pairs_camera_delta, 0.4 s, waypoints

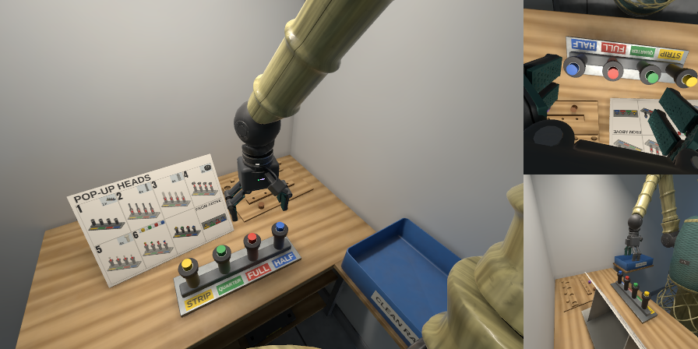R -9 85 570, 0 78 63, -96 17 -21, 112. Base. Camera 712, 0 -78 -63

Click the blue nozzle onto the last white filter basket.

done
